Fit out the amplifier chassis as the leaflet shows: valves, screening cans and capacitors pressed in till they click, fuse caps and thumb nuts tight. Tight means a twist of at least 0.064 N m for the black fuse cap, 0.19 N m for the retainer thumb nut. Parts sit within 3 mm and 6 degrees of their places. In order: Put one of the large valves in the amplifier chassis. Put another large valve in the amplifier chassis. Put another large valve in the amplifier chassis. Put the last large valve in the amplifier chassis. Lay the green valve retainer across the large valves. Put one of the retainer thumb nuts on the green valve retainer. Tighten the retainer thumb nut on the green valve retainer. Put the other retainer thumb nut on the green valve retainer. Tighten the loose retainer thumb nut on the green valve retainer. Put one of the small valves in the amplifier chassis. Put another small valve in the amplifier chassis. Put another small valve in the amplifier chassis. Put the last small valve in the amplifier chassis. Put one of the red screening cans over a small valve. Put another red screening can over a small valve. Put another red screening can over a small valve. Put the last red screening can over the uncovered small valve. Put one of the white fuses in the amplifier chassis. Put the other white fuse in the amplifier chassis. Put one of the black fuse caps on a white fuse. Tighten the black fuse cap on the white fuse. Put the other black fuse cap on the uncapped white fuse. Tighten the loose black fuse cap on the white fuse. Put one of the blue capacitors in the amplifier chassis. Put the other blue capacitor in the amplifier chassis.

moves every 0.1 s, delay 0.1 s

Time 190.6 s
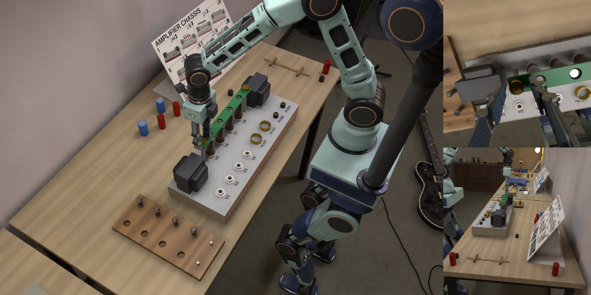C551 R485750462500600500535500594046e557630471

R500500500500446500500e499504515
R500500500500447499500
R500501501500447499500
R500500499500447500500
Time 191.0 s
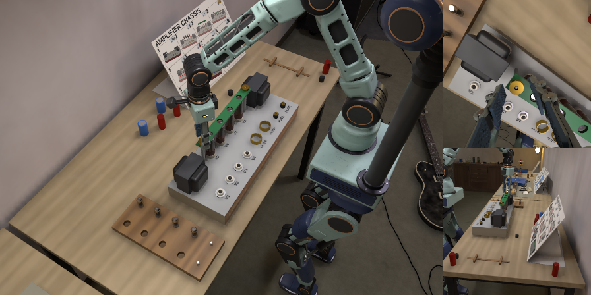C551 R485750462500600500464500593046e557632477

R500500500500447500500
R500501500500446499500
R500501500500447499500e497507519
R500500500499447499500
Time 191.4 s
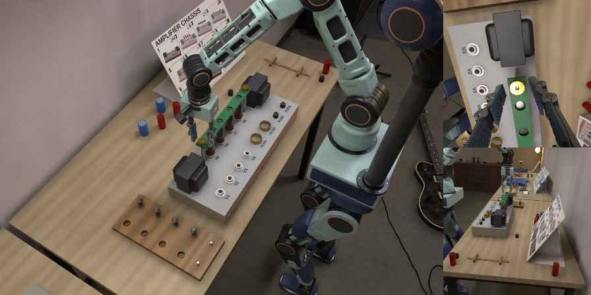C551 R484750461500600501404500528046e557633483

R500500500499447499500
R500501500500447499500
R500501500500447500500
R500500500500447500500
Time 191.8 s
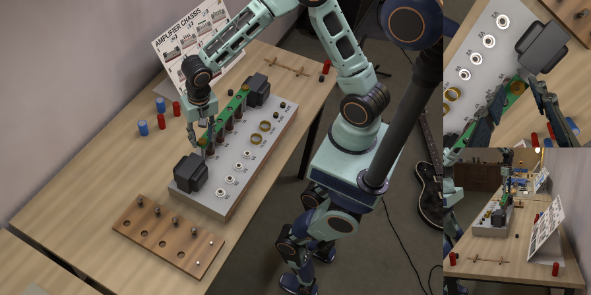C551 R484750461500600500409500458046e555637491

R500500500499447499500
R500501500499447499500
R500501500500447499500e496516521
R500500500500446499500
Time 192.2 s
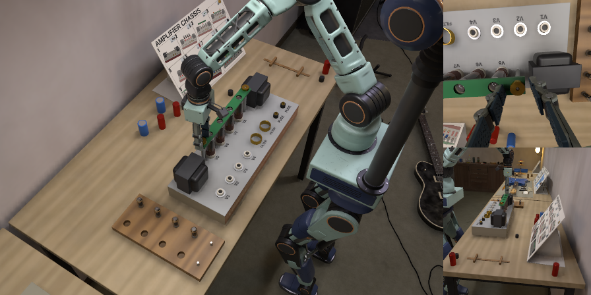C551 R484750461500600500478500402046e554642500

R499500500499451499500
R500500500500470500500
R500500500500490500500
hold
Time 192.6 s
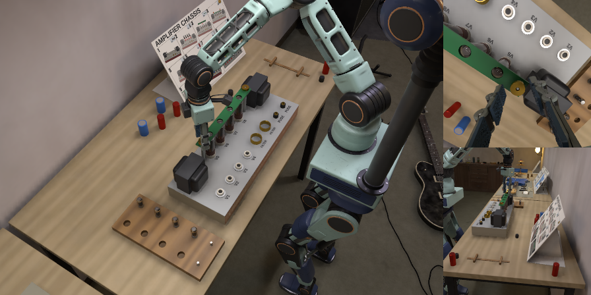C551 R484750461500600500535500406046e553648507

hold
R500500500500500500468
hold
hold
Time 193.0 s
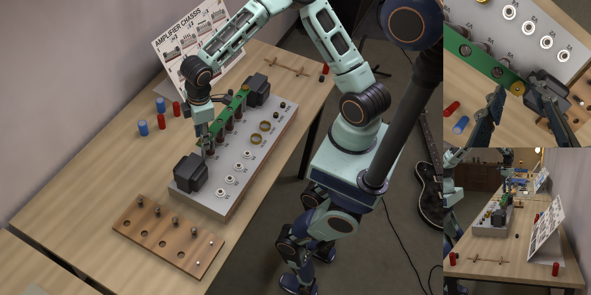C551 R484750461500600500536500407043e552648507

hold
hold
hold
R500500500500504500500
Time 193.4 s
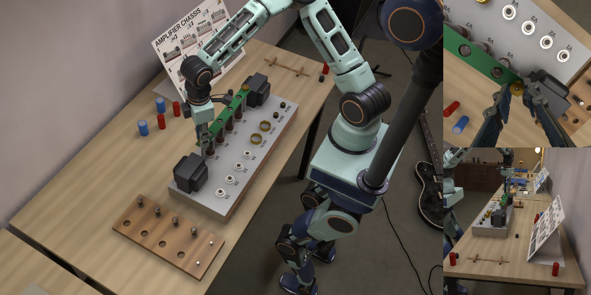C551 R484750461500600500536500407025e552648507

R500500500500523501500
R500500500501542501500
R500500500501551501500
R500500501501552501500
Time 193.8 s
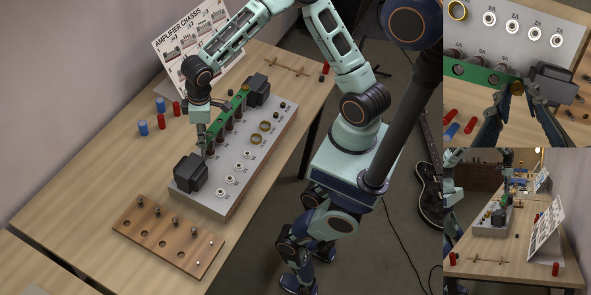C551 R484750461500600500503500400025e553645503

R500500501501552501500
R500500501501552500500
R500500501501552500500
R501499501501553500500e502490483
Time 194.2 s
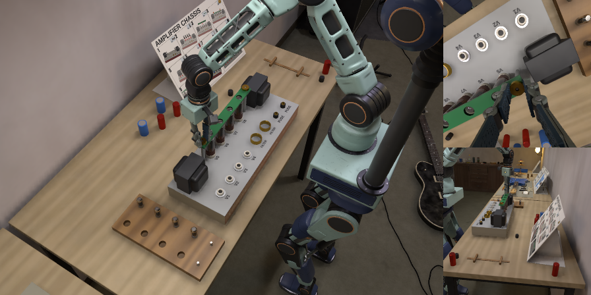C551 R484750461500600499424500435025e555639495

R501499501501553500500
R501499501501552500500
R501499501501552500500
R501499501501553500500
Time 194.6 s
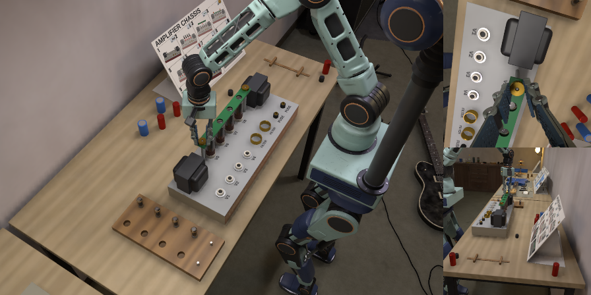C551 R484750461500600499400500510025e556635488

R501499501501552500500
R501499501501552500500
R501499501501553500500
R501498501501552500500
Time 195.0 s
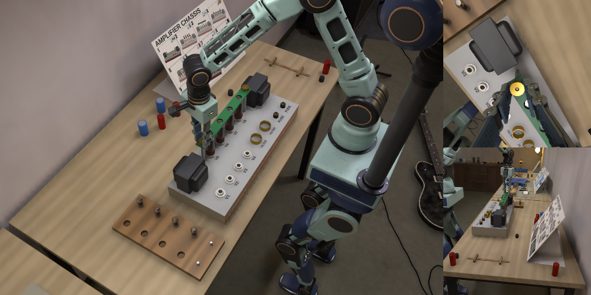C551 R484750461500600499438501579025e557632480

R501498501501552500500
R501498501501552500500
R501498500501552500500
R501498500501552500500
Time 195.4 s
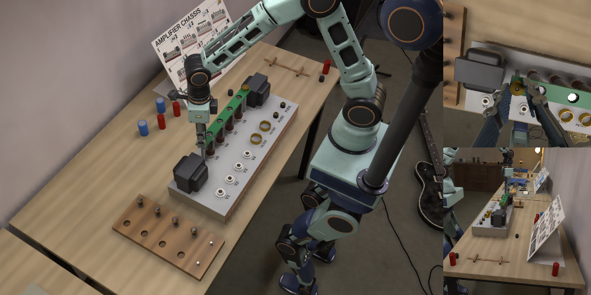C551 R484750462500600499514501599025e557631474

R501498500501552500500
R501498500501552500500
R501498500501552500500
R501498500500552500500
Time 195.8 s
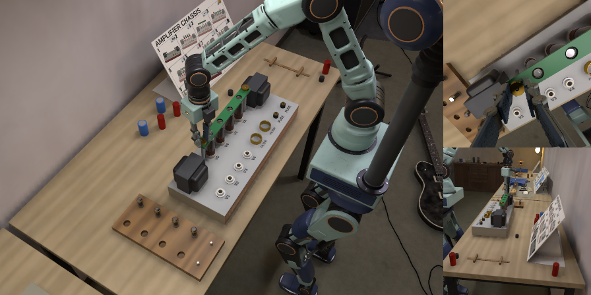C551 R484751462500600500581500559025e557630469

R501498500500552500500
R501498500500552500500
R501498500500553500500e501500493
R501498500500552500500
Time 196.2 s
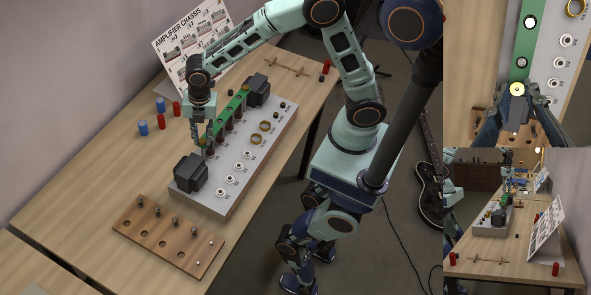C551 R484751462500600500599500483025e557629464

R501498500500552500500
R501498500500549500500
R500498500500530500500
R500498500500512500500
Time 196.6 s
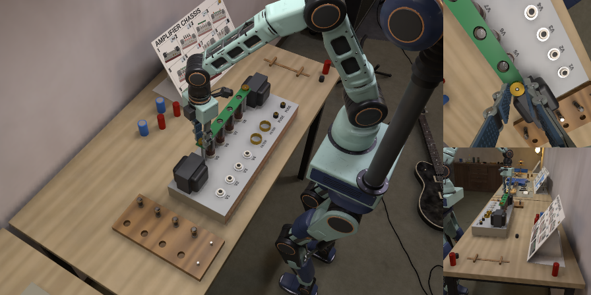C551 R485751462500600500563500422025e558629460

hold
hold
R500498500500512500500
R500498500500524500500
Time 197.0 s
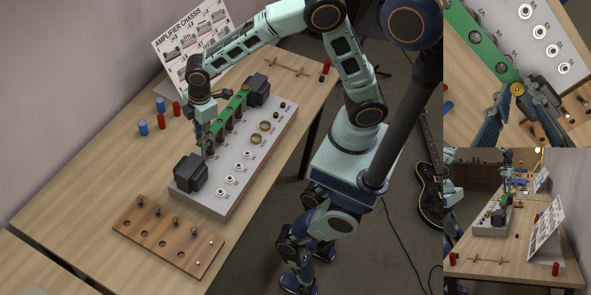C551 R485750462500600500558500419025e558629460

R500498500500529500500
R500498500500526500500
R500499500500516500500
hold
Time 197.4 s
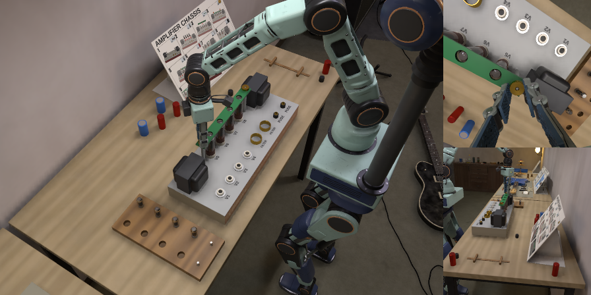C551 R485750462500600500524500403025e558630457

hold
hold
hold
R501498501
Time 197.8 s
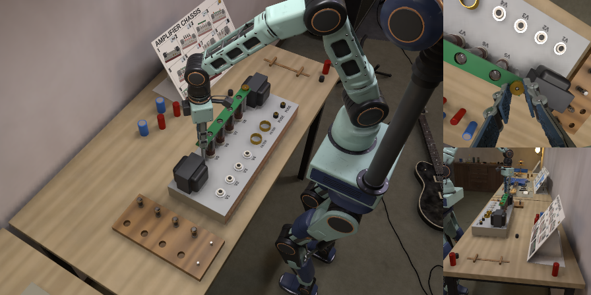C551 R485750462500600500522500402024e558630457

hold
hold
R501498501500501500520
hold
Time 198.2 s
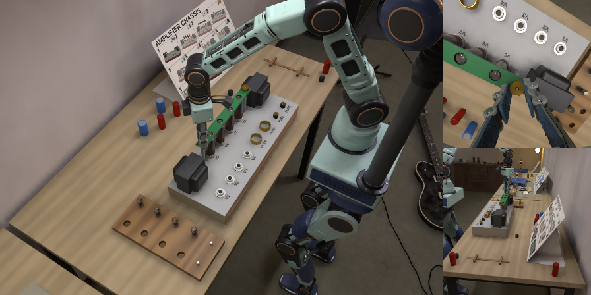C551 R485750462500600500522500402025e558630457

hold
hold
hold
hold
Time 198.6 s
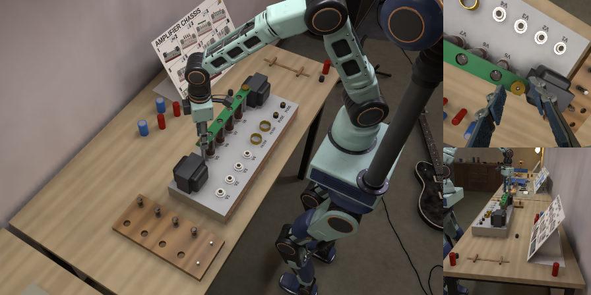C551 R485750462500600500521500402044e558629457

R500498500500498500500
R500495500500494500500
R499490499500490500500
R498487499500486500500
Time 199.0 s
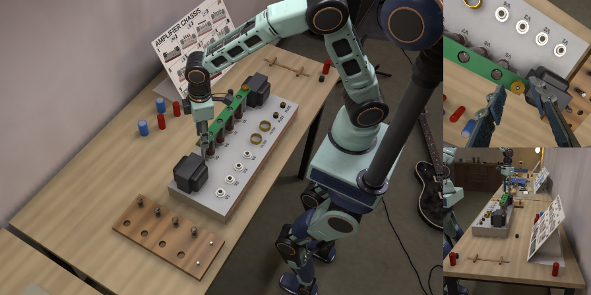C551 R485748462500600500527500404044e558629457

R496486497500484500500
R492488494500483500500
R486492490500483500500
R478496485500483500500
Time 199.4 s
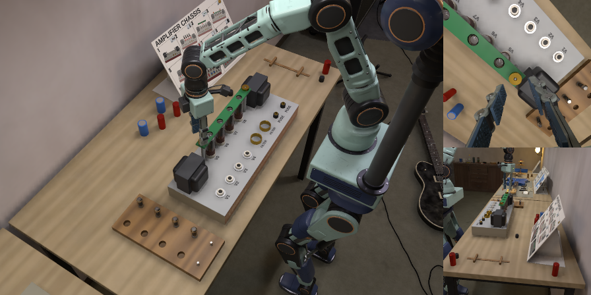C551 R482742460500600500550500413044e560628458

R471501480500483500500
R467506478500483500500
R466510477500483500500
R465511476500483500500
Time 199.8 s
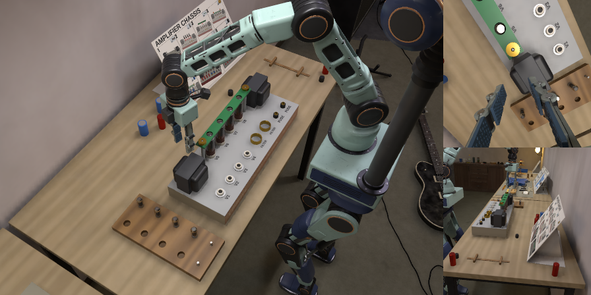C551 R469744451500600500571500429044e550634456

R465512475500483501500
R465513476500482501500
R466518477500483501500
R467525478500484501500
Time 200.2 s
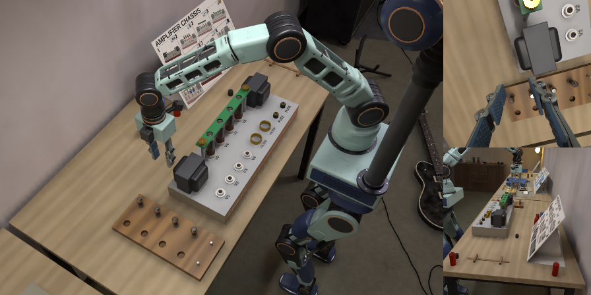C551 R454749441501600501587500451044e537646453

R468531477499484501500
R469535478499485501500
R472534482500487502500
R478531485500489501500
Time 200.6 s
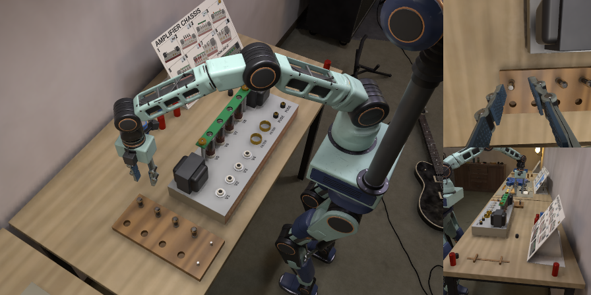C551 R440764431501600500596499473044e523665449

R483525488500492501500
R488518493500495501500
R493510496499497501500
R498504498
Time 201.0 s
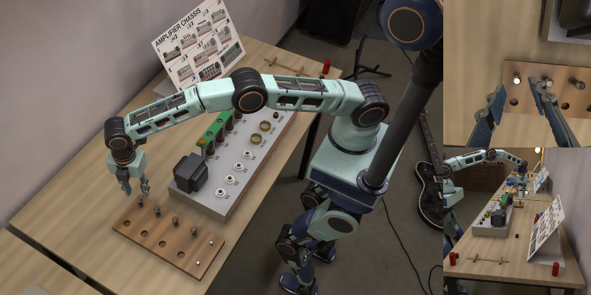C551 R433773427501600501599499483044e517681445

R500501500500500501500
hold
hold
hold
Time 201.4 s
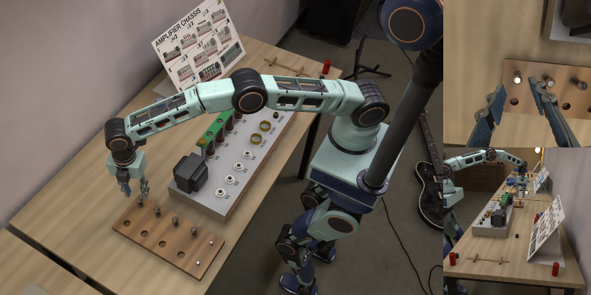C551 R433774426500600500599500484044e517682445

R499500500
hold
R500501500
hold
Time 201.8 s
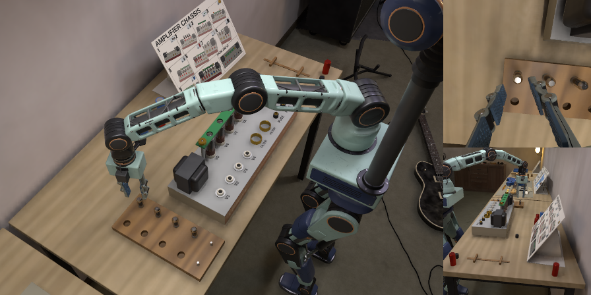C551 R433774427500600500599500484044e517682445

hold
hold
R501510502
R502521503
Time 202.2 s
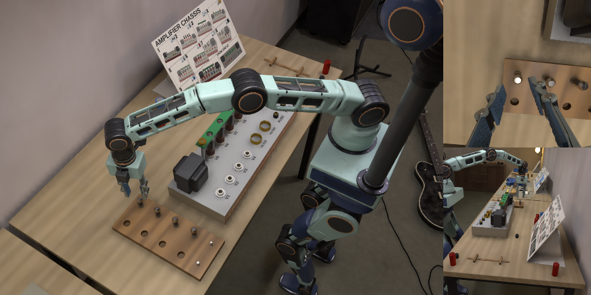C551 R433774427500600500599500484044e517682445

R502526502
R500525501
R500520500
R499513500
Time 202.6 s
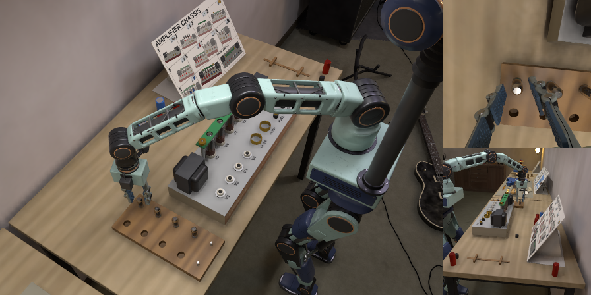C551 R434786427500600500599500484044e516686445

R500506500
hold
hold
hold
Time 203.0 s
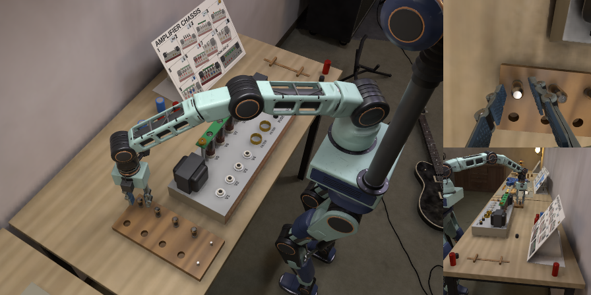C551 R434788427500600500599500484044e515688445

R500500500500500500467
hold
hold
hold
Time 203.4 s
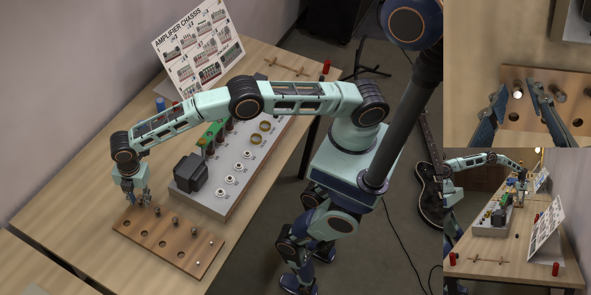C551 R434788427500600500599500484031e515688445

hold
hold
R500498500
R501488500
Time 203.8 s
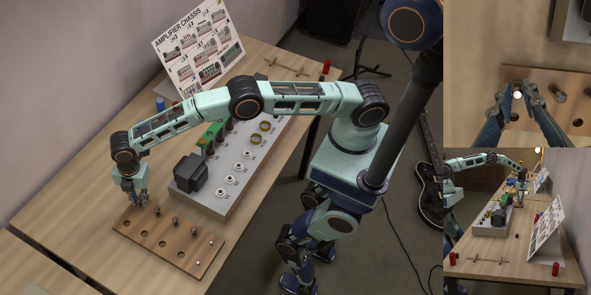C551 R434788427500600500599500484020e515688445

R504476500500499500500
R512465501500497500500
R521458502500495500500e516452509
R528455502500493500500
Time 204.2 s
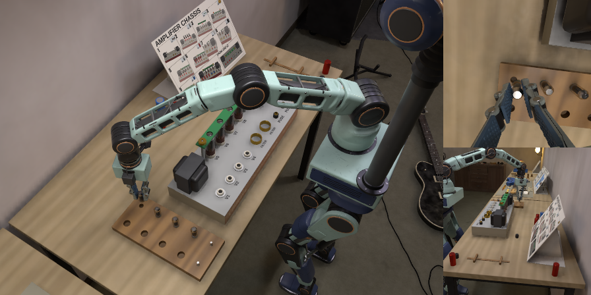C551 R437776428499600500599501487020e518678446

R532456502500491499500
R534456502500491498500
R534458502500491498500
R538462503500490499500
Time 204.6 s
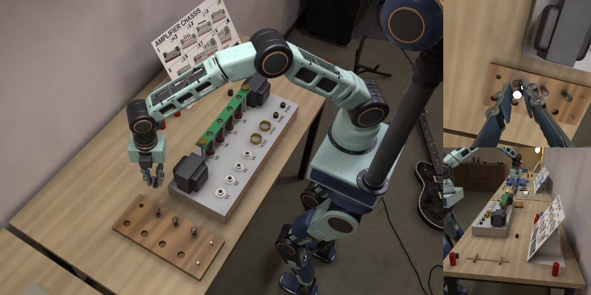C551 R449759428499600500600501498020e529655450

R543469503500489499500
R548481502500488498500
R552493503501486498500
R554502503501486499500
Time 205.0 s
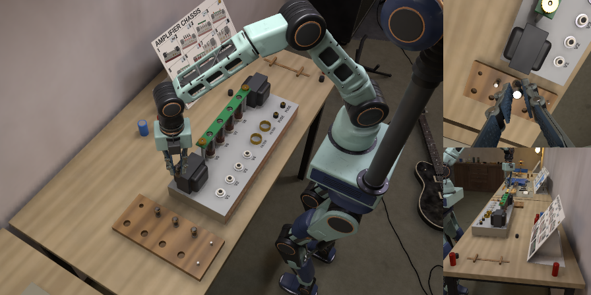C551 R471745430499600500598501518020e545638454

R553508503500486499500
R546521503500488499500
R536534503500490499500
R524538502500493499500
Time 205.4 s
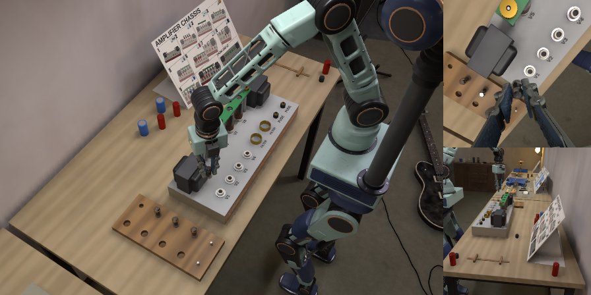C551 R490749431498600500594501535020e559629456

R514536501500496499500
R507528500
R504518500500499500500
R502509501
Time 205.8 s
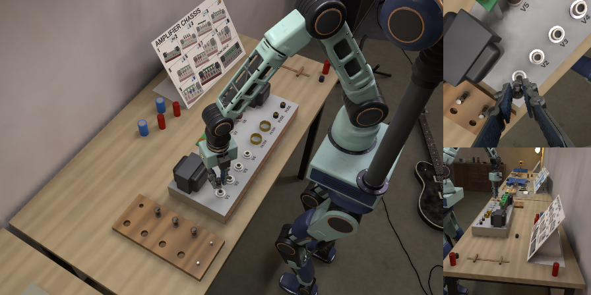C551 R498766431500600500591500542020e555631455

hold
hold
hold
R501505500
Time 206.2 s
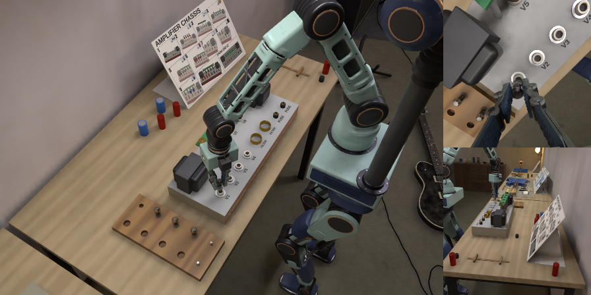C551 R498767431499600500591501543020e554632455

R502510501
R502510501
R501507501
R500506500
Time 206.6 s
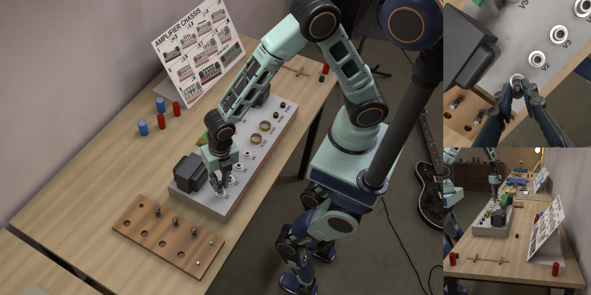C551 R499770432500600500591500542020e553633455

R499505500
R500505500
R500505500
R500504500
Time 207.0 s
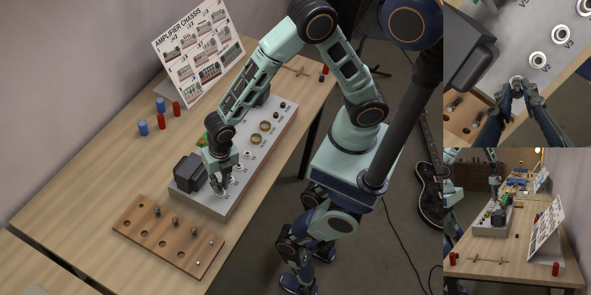C551 R499773432499600500591501542020e551634454

hold
hold
R500501500
R500499500
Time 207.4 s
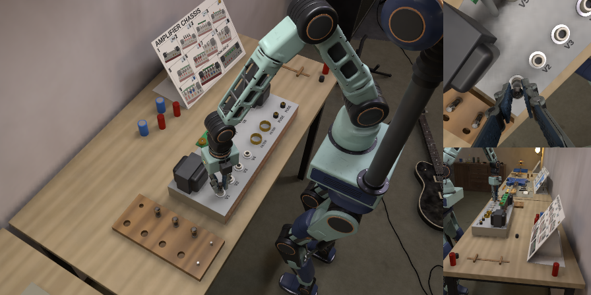C551 R499773432499600500591501542020e551634454

R500498500
hold
hold
R500498500500500500515
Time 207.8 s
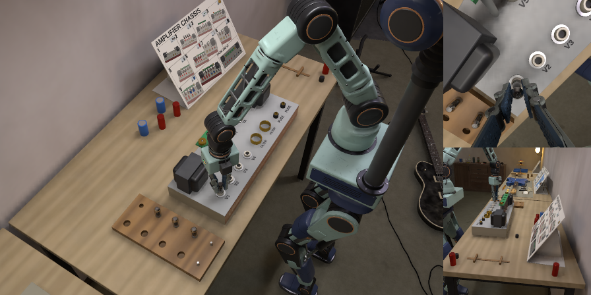C551 R499773432499600500591500542020e551634454

hold
hold
hold
R500494500
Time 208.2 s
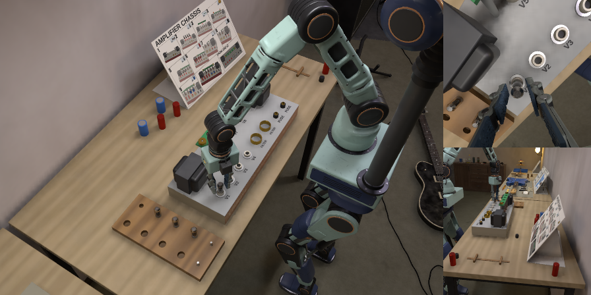C551 R499772432499600500591501542035e551634454

R500483500e510493506
R497472494500498500500
R491467485500495500500
R483475472500490499500
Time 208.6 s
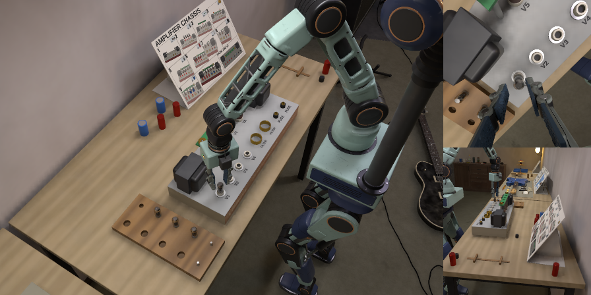C551 R498763430499600500590501545035e555631456

R476495463500486499500
R472513458500485499500
R473523458500485500500
R477526463500487501500
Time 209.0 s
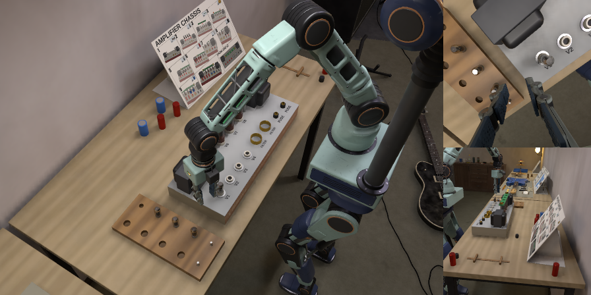C551 R487762414501600500579499562035e549636451

R481526470500489501500
R485522478500492501500
R490517485499494501500
R495510492
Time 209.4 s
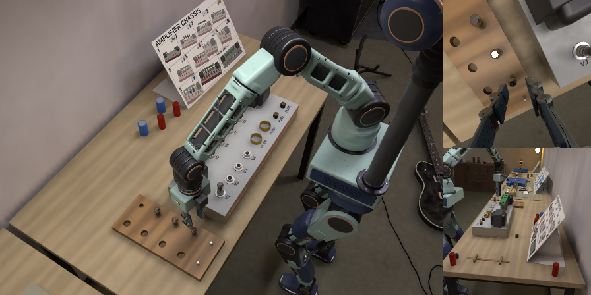C551 R480773401501600501569499573035e537648443

R498504497
hold
R500500500500500500500
hold
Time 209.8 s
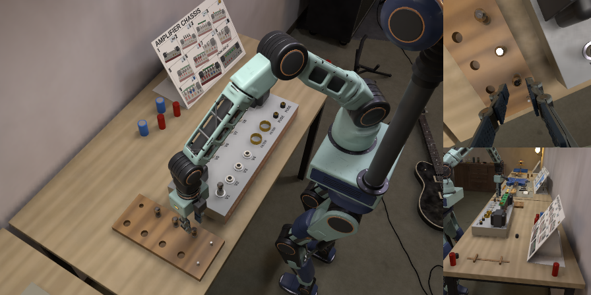C551 R479775400500600500567500574035e535650442

hold
R500509500500500500508
R500518500
R499524500
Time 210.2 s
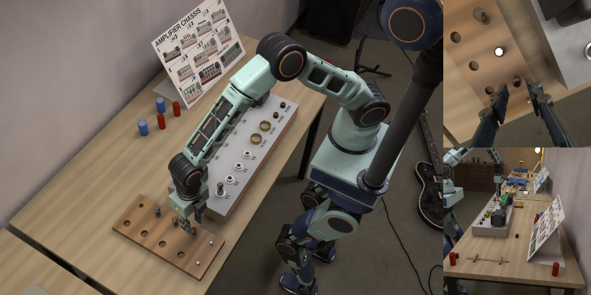C551 R479776400500600500567500574035e535651441

R500524500
R500520500
R500513500
R500506500
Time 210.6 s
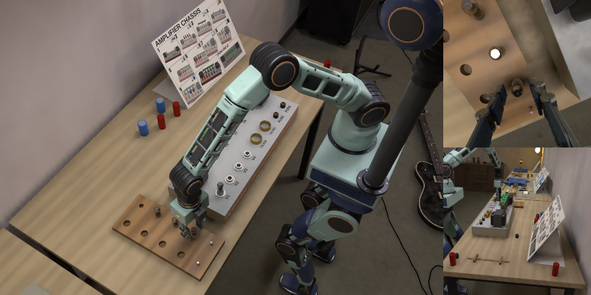C551 R479786400500600500567500574043e531656439

hold
hold
R500500500500500500469
hold
